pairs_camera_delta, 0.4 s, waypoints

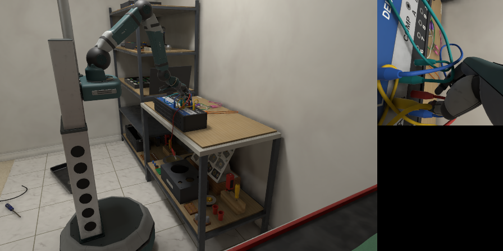R 4 -167 1580, 59 80 12, 33 -38 86, 8, tips 15 30 124, 15 63 125, 6 44 75. Base. Camera 1339, 0 -94 -35

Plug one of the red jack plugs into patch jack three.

position x=+0 y=+0 z=+0 rotation rx=-0.1 ry=+0.1 rz=+0.0 grip=+1 thumb thumb_x=+0 thumb_y=+0 thumb_z=+0 index index_x=+0 index_y=+2 index_z=+0 middle middle_x=+0 middle_y=+0 middle_z=+0 | base forward=+0 left=+0 turn_left=+0.0
